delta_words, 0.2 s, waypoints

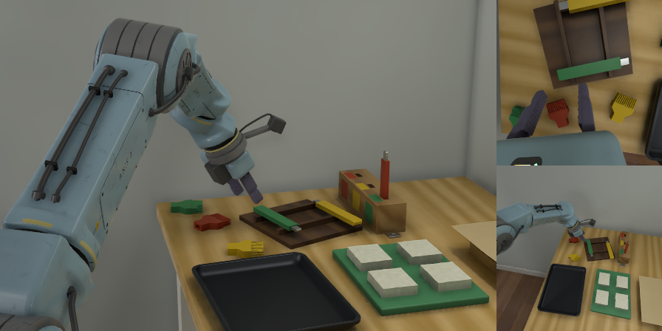R 5 465 1291, 44 87 21, 52 -7 -85, 52. Camera 528, 0 31 95, 100 1 0

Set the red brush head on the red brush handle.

R left 30 down 8 away 2 tipnear 4 ccw 2 tipleft 9
